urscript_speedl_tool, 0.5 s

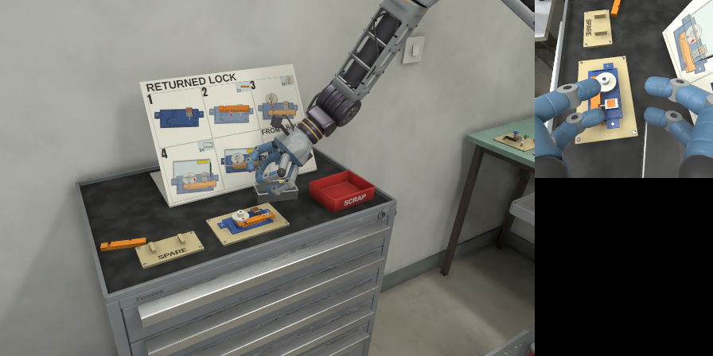R -21 443 789, -72 62 -31, -38 1 92, 42, tips 18 -29 131, 18 28 131, -18 30 131, -18 -30 131. Base. Camera 525, 0 48 88, 100 -1 0

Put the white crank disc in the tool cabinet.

speedl(in_tool([0.031, -0.059, 0.122, 0.14, 0.01, -0.12]), a=5)
rq_move(207)
set_thumb([0.000, 0.014, -0.005])
set_index([0.000, -0.024, -0.010])
set_middle([0.000, -0.028, -0.010])
set_ring([0.000, 0.028, -0.009])
set_base([0.000, 0.000, 0.000])
